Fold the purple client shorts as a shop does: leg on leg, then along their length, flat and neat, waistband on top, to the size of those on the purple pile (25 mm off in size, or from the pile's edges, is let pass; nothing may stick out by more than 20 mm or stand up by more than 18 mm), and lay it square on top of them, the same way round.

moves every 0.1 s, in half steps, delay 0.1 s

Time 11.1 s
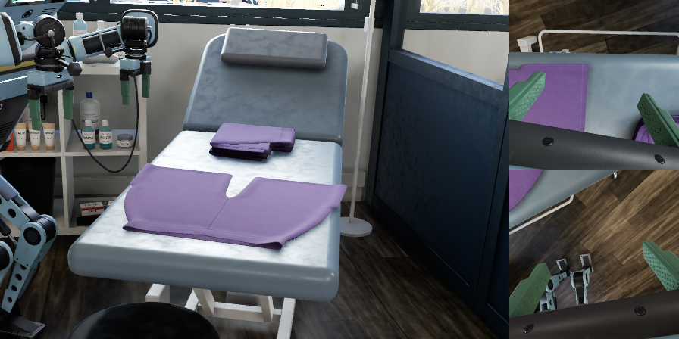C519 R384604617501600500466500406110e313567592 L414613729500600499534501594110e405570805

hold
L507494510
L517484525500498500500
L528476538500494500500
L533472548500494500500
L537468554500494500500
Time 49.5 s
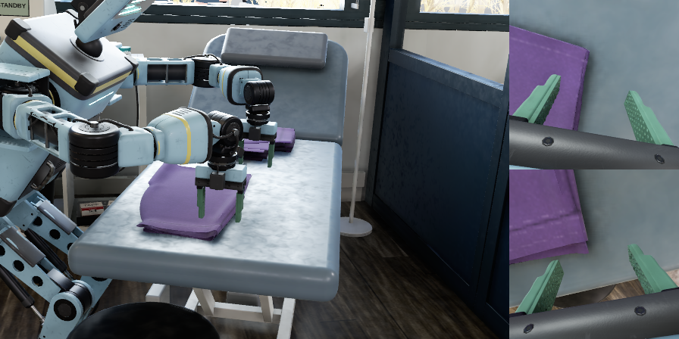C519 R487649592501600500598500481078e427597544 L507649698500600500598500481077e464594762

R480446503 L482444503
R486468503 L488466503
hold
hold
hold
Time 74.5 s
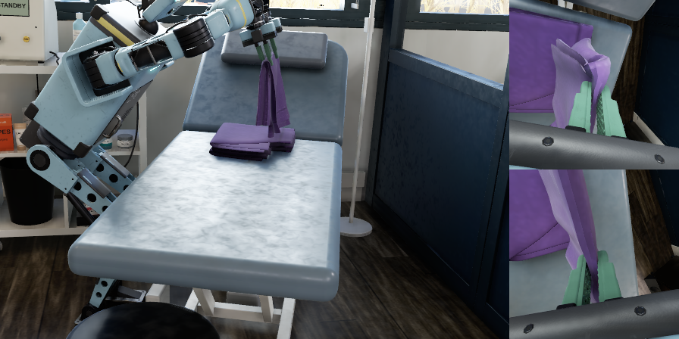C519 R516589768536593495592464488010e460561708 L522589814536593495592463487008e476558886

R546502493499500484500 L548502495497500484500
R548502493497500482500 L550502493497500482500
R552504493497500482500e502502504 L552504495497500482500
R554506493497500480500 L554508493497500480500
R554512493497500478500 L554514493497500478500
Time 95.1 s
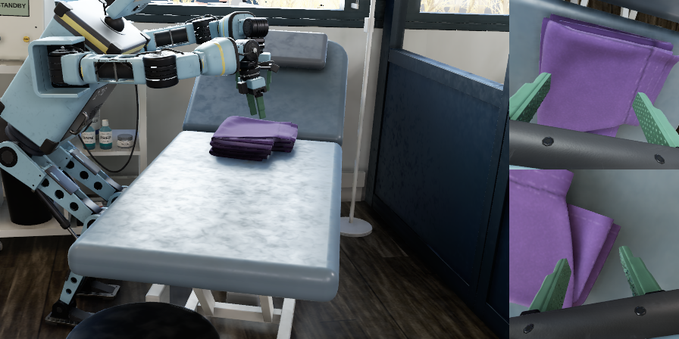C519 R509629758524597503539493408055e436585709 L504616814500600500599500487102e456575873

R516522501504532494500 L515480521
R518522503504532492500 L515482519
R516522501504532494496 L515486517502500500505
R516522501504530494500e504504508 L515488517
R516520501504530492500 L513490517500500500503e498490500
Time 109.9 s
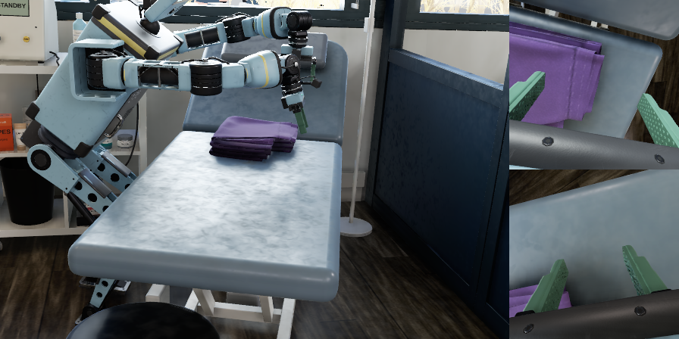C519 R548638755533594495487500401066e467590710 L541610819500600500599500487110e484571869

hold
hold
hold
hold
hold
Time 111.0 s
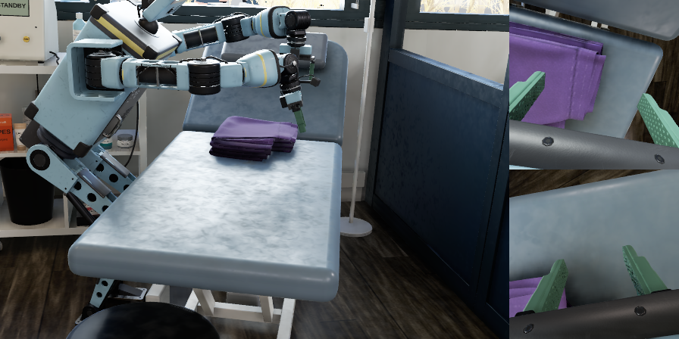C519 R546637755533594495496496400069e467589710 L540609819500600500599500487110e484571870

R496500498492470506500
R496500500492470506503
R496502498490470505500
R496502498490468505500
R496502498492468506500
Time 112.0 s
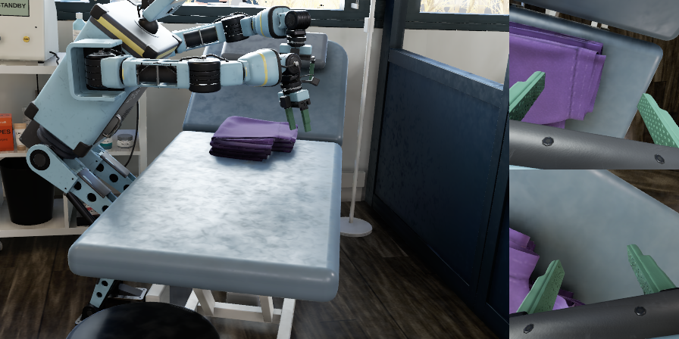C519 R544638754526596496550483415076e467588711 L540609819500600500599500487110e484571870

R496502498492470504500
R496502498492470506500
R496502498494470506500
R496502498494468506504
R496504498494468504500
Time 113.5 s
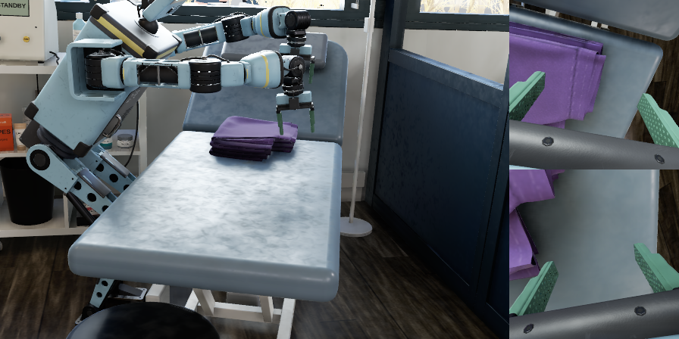C519 R541640752515599498599485495091e468589713 L540609819500600500599500487110e484571870

R498504498496468504504
R498506500496468504500
R496504498496468504500
R496504498496468506500
R498506498498468506504
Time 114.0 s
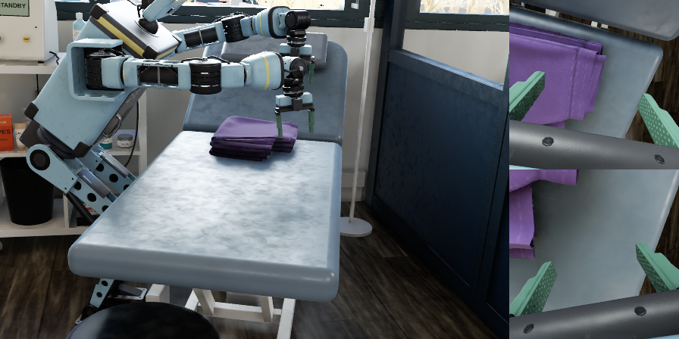C519 R540641752512599498596489525095e468590713 L540609819500600500599500487110e484571870

R498506500498468504500e500496502
R496506498498468504500
R496506496498468504500
R496510498498468504504
R498510498498468504500
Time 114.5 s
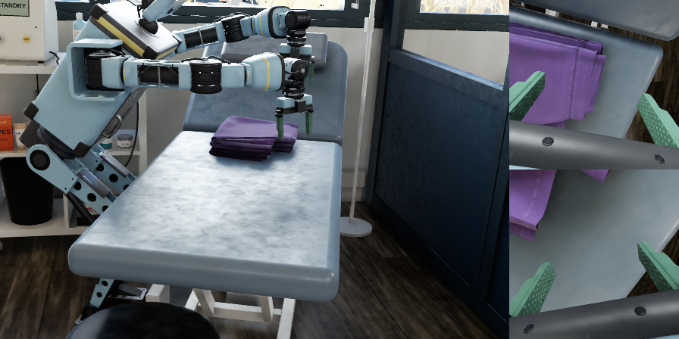C519 R539643751508600499584493553099e468590714 L540609819500600500599500487110e484571870

R498508498498468504500
R498508498498468504500
R496510498500468504504
R496510498500468504500
R498510498500470504500
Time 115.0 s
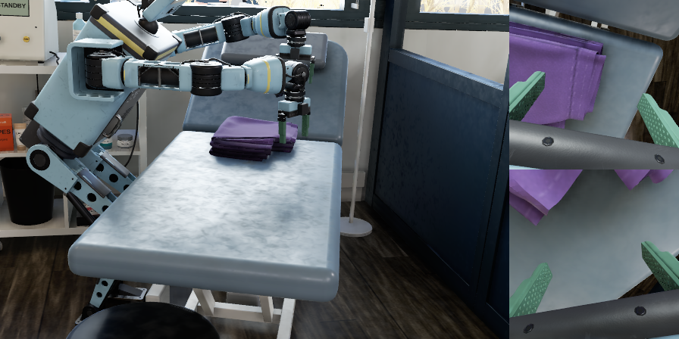C519 R539645751505600500564497577107e468592715 L540609819500600500599500487110e484571870

R498510500500470504500
R496510500500468504503
R496510498500468504500
R498510498500470504500e502498506
R500506498500480502500
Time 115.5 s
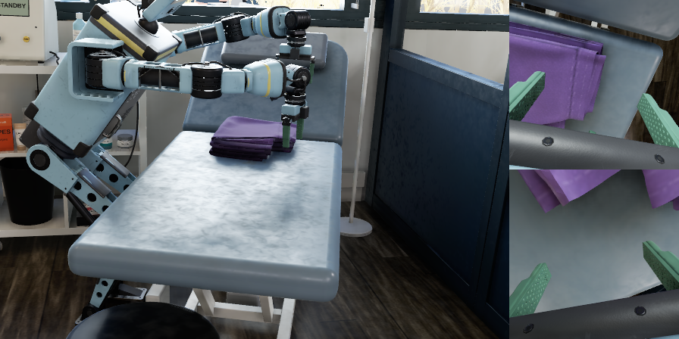C519 R538648750501600500541499591110e468594715 L540609819500600500599500487110e484571870

R500500500
hold
hold
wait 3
R498500500
hold
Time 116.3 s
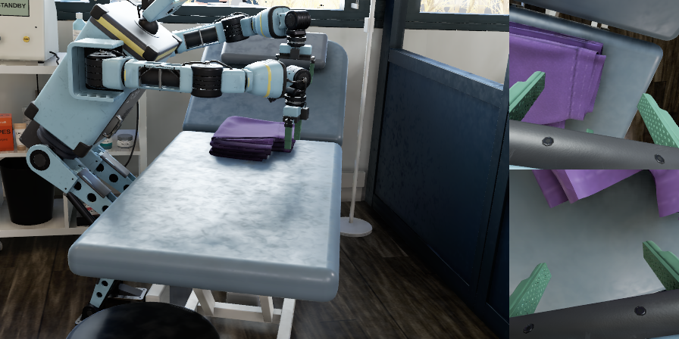C519 R538649750500600500530500595110e469593716 L540609819500600500599500487110e484571870

hold
hold
R490494503500498500500
R482486507500496500500
R478482505500496500500
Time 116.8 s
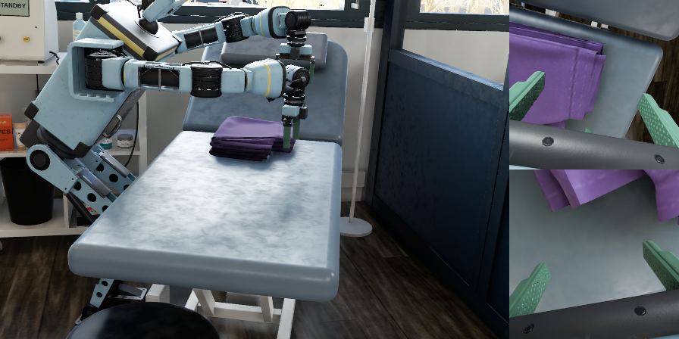C519 R536648751500600500529500596110e468593715 L540610819500600500599500487110e484571870

R480486505500496500500
R488492503
hold
R498500500
hold
hold
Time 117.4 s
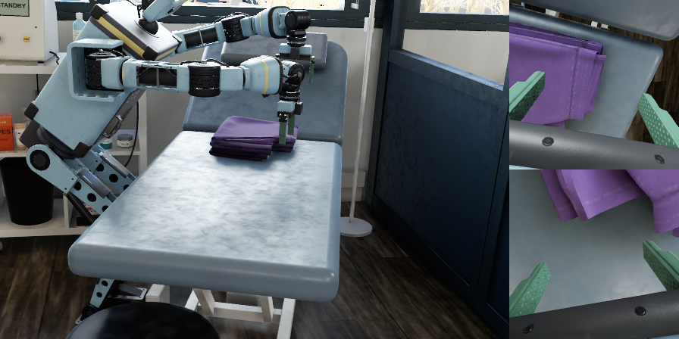C519 R533645751501600500527500596110e467591710 L540609819500600500599500487110e484571870

R494496502500514502496 L488506499
R488490503500526500491 L476514501
R486486505500530500500 L468518502
R484488505500532500496 L466520502
R484490503500532500500 L466522500
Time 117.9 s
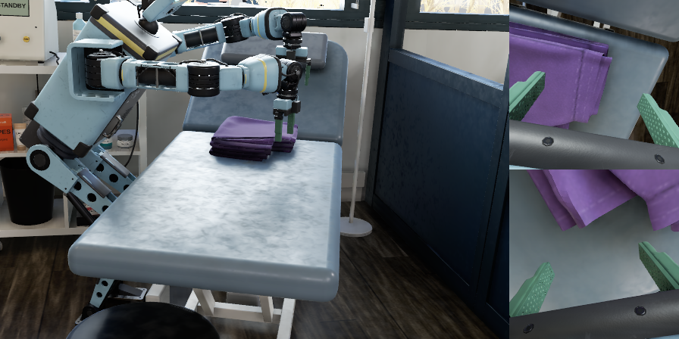C519 R530643752500600500542500591101e467591709 L535612819500600500599500487110e484572874

R484492503500532500495 L466524500
R482492505500532500500e495490488 L464526502
R480494505500532500496e497490488 L462528502
R480498505500530500500e495492488 L462532502e493508524
R480502507500530502495e495498490 L466534502
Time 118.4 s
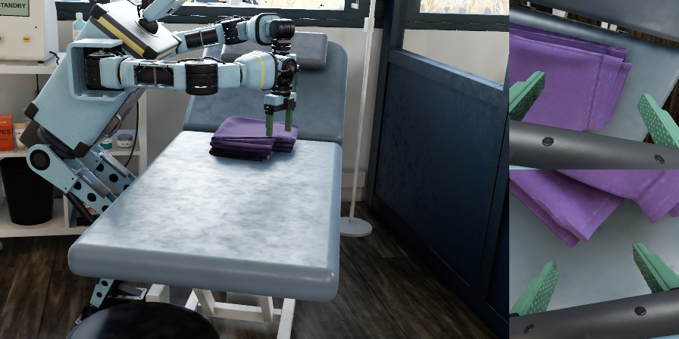C519 R526641753501600500568500574088e465589705 L526619819500600500599500487110e482575882

R478500507500532500500e495500488 L468532500
R474502507500532500495 L468534502
R474500507500532500500 L472534500
R473500509500530500496 L474536501
R476500507500530500500 L478534501
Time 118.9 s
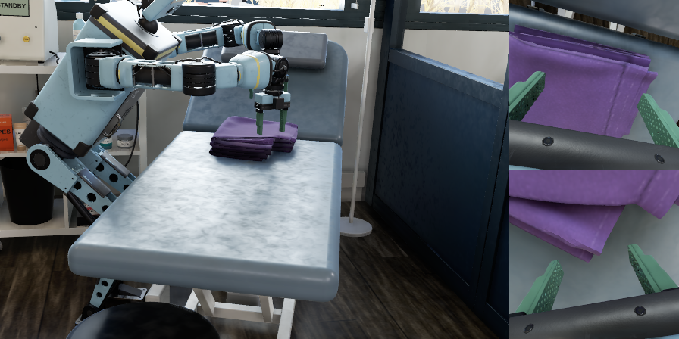C519 R519641755500600500586500550078e464589702 L517628820500600500599500487110e481579888

R478500507500532502495 L480534501500502500500
R480500507500532502500 L482534501
R482500505500530500496 L482536501
R484502503500530500500 L484534501
R486504501500530500495e496496492 L488532501
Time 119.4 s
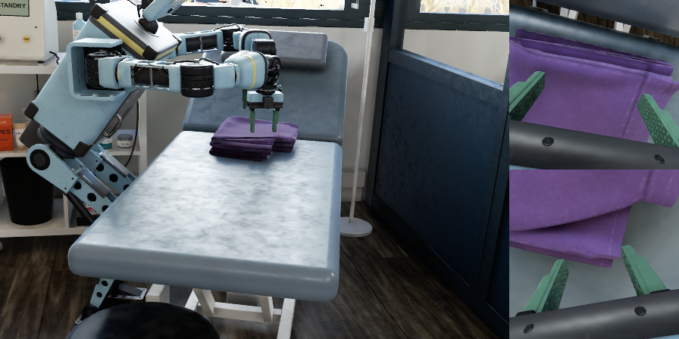C519 R513641757500600500597500523065e463589699 L511638820500600500599500486110e481584891

R488508501500530500500e496496492 L490530501e500510502
R488512501500530500495 L490528501e500508502
R490514501500530500500 L494524500e500508502
R492516502500528500500 L496524500e500510502
R496510500500518500500 L498514500
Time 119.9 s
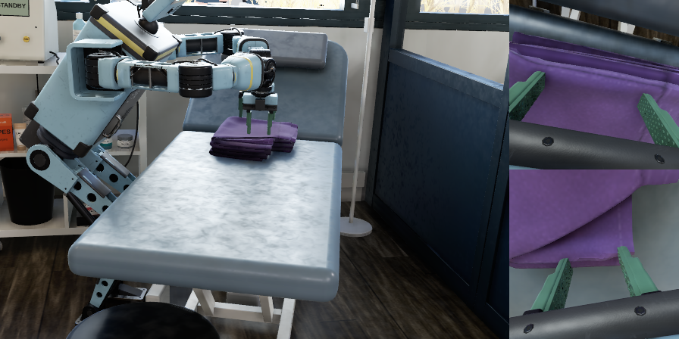C519 R510644758500600500600500494055e462590697 L509646820500600500599500487110e481587892

hold
hold
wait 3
L498498500
hold
hold
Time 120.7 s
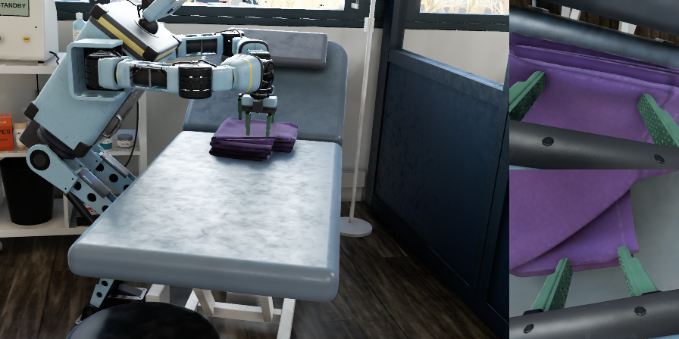C519 R509645757500600500599500486055e462590697 L508648820500600500599500486110e481588892

hold
R500506500 L500504500
R502514498 L500506500
R502518496 L500508500
R502516494 L500508500
R500514496 L498508500
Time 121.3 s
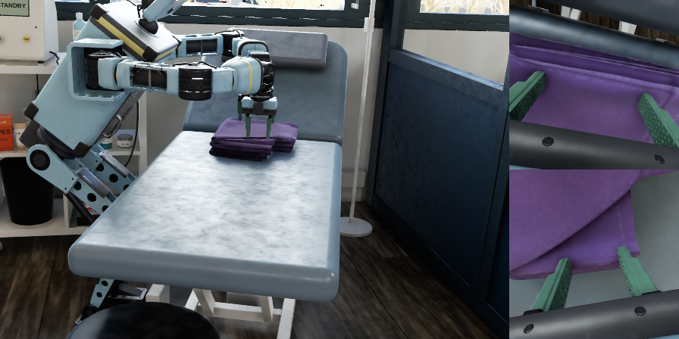C519 R509647757500600500599500486055e462591697 L508648820500600500599500486110e481588892

R500514498 L500506500
L500504500
hold
hold
hold
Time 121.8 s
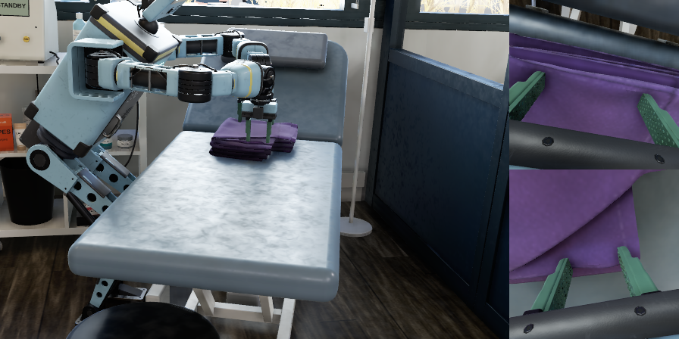C519 R510650757500600500599500486055e462593697 L508650820500600500599500486110e481589892

R500504500 L500504500
R500506500 L500506500
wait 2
L500504500
L500506500
hold
L500506500
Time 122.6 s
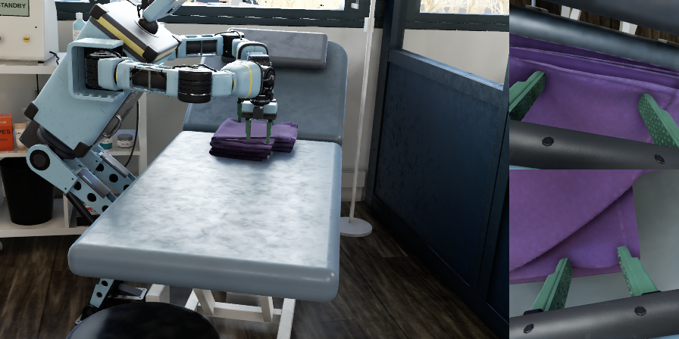C519 R510650756500600500599500486055e462593697 L508650820500600500599500486110e481589892

R500504500
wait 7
L496504502
L494504502
L492504502
L492504504
L490504503
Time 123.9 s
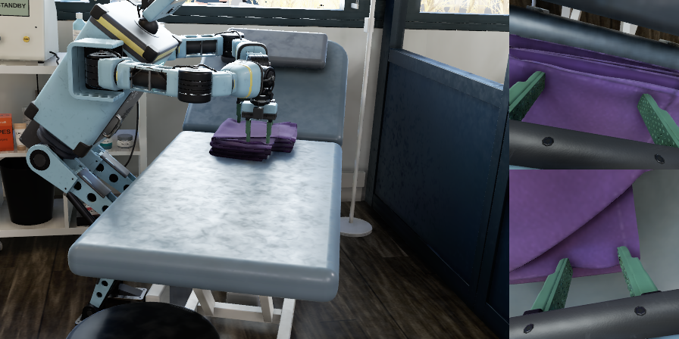C519 R510650756500600500599500486055e462593697 L507650821500600500599500486110e481589893

L490504501
L492504502
L492504502
L492504502
hold
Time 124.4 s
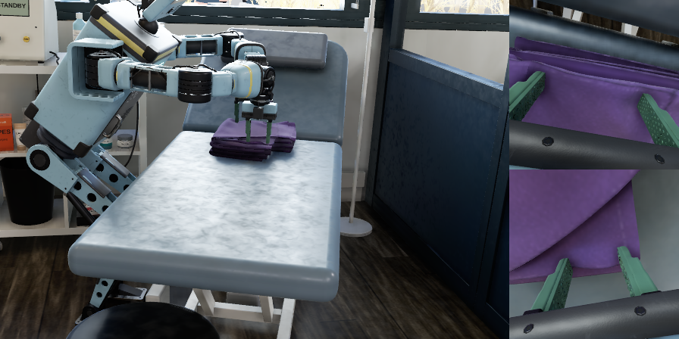C519 R510650756500600500599500486055e462593697 L505651821501600500599499487110e480589894

hold
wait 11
R500494500 L498494502
R500484500 L498484502
R500476500 L498474502
R500470498500500500509 L500466502
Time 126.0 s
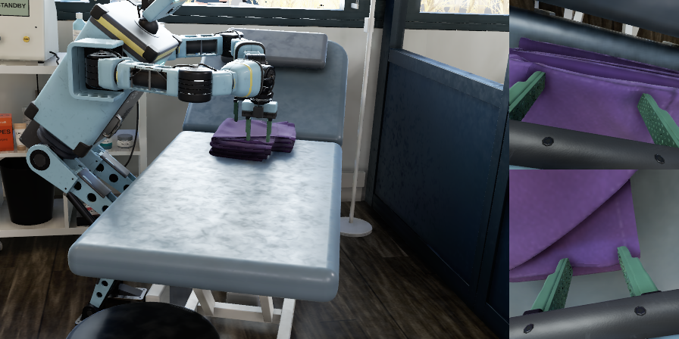C519 R510649757500600500599500486055e462592697 L504649821500600500599500486110e480589894

R498464498 L502460502e498476500
R498458498500500500511 L502454502e498472498
R496452498 L502448502e496470502
R494448498500500500509 L502444502
R490446495 L504440502
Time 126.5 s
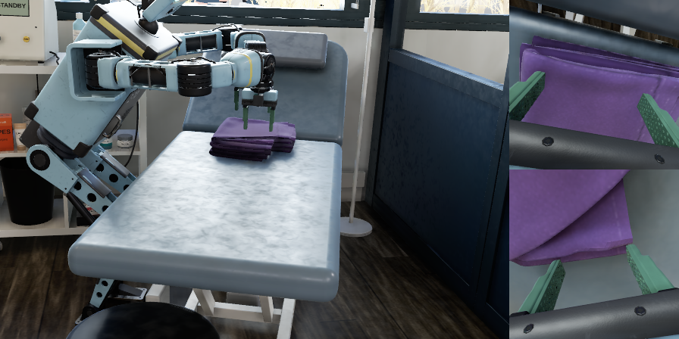C519 R509638756500600500599500486074e461587696 L505638822500600500599500486110e479582895

R486444495500500500509e494466496 L504438502
R486442495e490464491 L504438504
R484442495500500500509 L506438504
R484446495 L506442504
R484450495500500500510 L506446502e494468496
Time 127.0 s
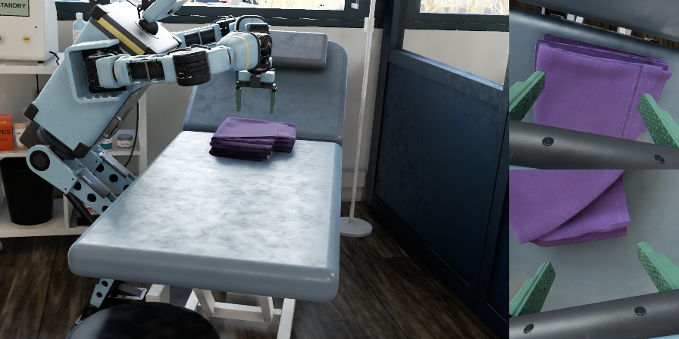C519 R505623755500600500599500487101e459579694 L506621823500600500599500486110e478576894

R486456495 L504454502e496474494
R488464497 L504460502e496482498
R492482498 L502480502
hold
R500500500
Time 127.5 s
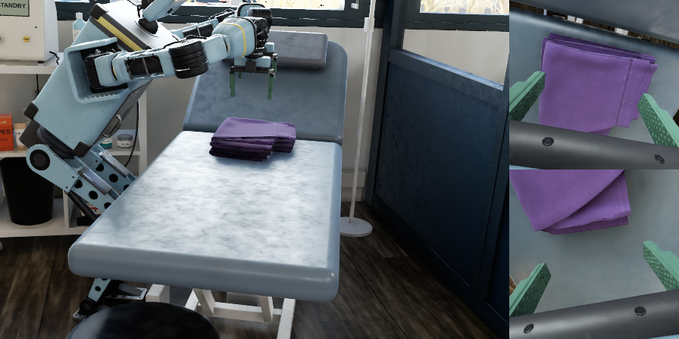C519 R502612754501600500599499487110e457574693 L507609824500600500599500486110e477570893

hold
B499500500
B490500500
R500500500 B475500500
B460500500
B452500500
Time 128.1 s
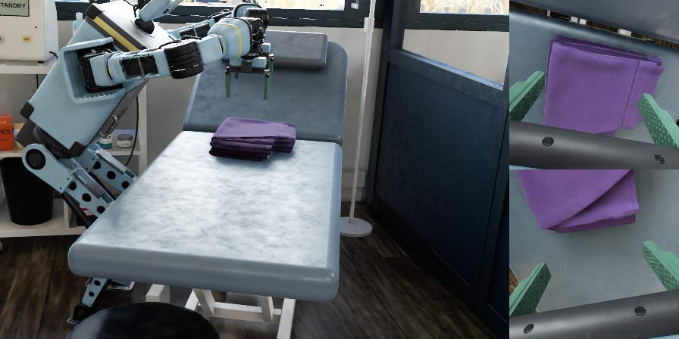C519 R496613755500600500599500487110e453574694 L500610824500600500599500486110e472570894

B451500500
B459500500
B473500500
hold
hold
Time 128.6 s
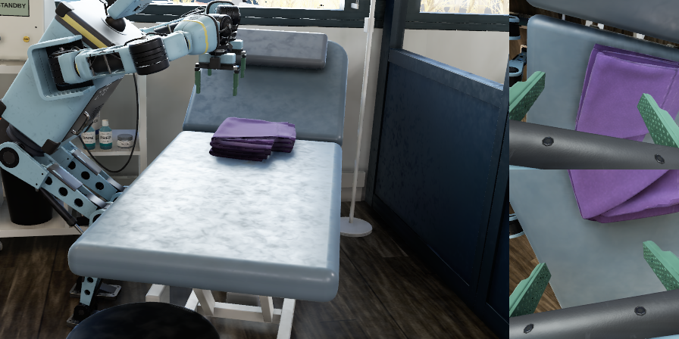C519 R473611758501600500599499487110e430574697 L478609827501600500599499486110e450570897

hold
hold
hold
hold
hold
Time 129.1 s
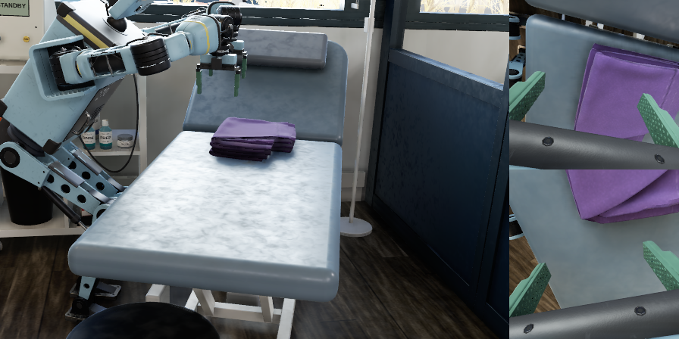C519 R475612757500600500599499487110e430574697 L479609827500600500599500486110e450570897

hold
hold
hold
hold
hold
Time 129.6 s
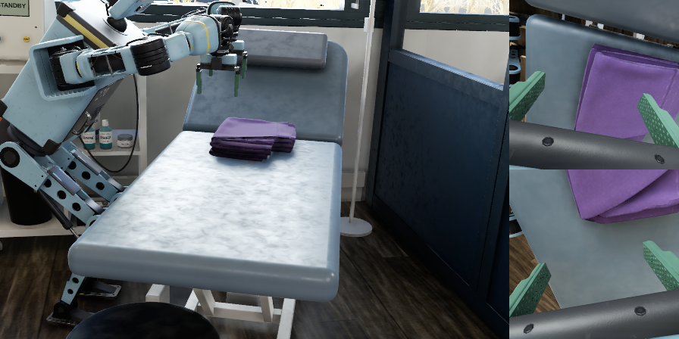C519 R475612757500600500599500487110e430574697 L479609827500600500599500486110e450570897

hold
hold
hold
hold
hold
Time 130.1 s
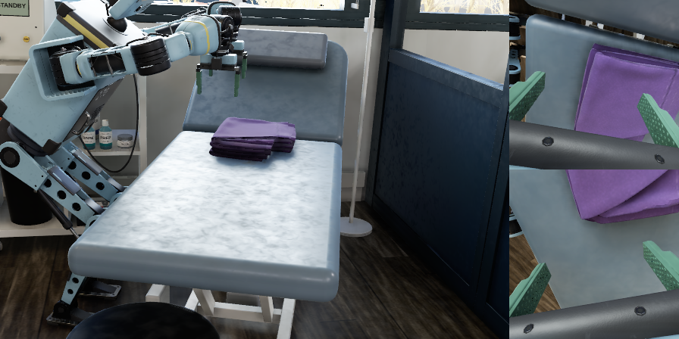C519 R475612757500600500599500487110e430574697 L479609827500600500599500486110e450570897

done
